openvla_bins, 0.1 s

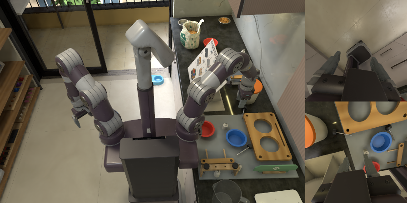R 494 2 1355, 4 64 77, -4 77 -64, 46. L -381 107 1385, 3 64 77, 75 -53 41, 94. Base. Camera 1260, -4 -64 -77

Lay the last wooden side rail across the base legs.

128 128 128 128 128 128 124 128 128 128 128 128 128 255 104 128 128
